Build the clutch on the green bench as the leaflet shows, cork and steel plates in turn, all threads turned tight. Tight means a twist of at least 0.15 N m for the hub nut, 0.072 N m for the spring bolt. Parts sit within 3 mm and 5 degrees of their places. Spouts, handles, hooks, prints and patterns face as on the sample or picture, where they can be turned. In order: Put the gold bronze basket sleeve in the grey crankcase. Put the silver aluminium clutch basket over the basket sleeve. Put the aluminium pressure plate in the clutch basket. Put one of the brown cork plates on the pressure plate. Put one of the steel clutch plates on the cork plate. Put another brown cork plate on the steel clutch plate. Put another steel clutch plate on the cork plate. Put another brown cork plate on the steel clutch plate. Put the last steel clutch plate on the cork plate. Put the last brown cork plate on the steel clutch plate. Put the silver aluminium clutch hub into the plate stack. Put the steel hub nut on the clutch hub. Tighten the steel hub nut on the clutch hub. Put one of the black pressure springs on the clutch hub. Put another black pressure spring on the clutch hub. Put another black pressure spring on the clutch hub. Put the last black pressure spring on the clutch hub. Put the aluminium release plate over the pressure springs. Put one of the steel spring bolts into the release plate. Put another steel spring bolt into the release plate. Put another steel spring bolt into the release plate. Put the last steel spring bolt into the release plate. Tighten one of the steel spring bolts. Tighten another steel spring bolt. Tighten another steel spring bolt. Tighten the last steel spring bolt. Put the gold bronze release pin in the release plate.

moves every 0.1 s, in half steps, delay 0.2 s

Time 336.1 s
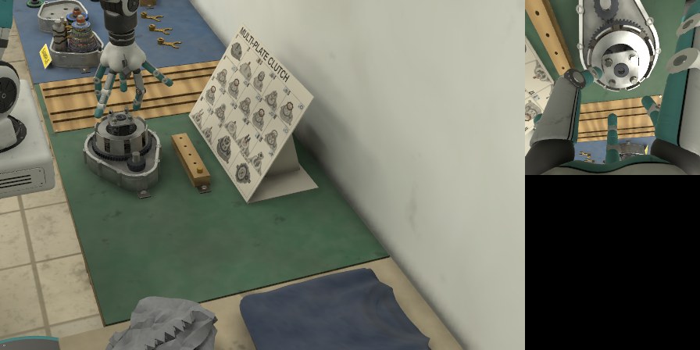C536 R427724632500600500424500565085t500466652i612464630m534547653r465548653l389464630e394587569

Rt500519495m492489500r508489500
Rt500513496m492489500r508490500
R499498499501496499500i501500499m484478493r515479493
R499498499501474499500t500505499m484478493r515479493
R500500497500446500500t500505499m486481493r514481493
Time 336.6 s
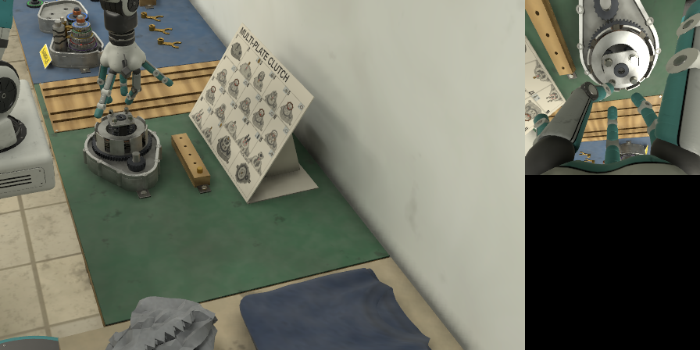C536 R427724632500600500424500565043t500491647i612464630m523531654r476533654l389464630e394587569

R500502497500424500500i502499498r507490497
R500506497500410500500t500502500m495493499r504494499
R500508497499402499500m497495500r503496500
R500508497499400499500m497495500r503496500
R499506499500402500500m495494502r504495500
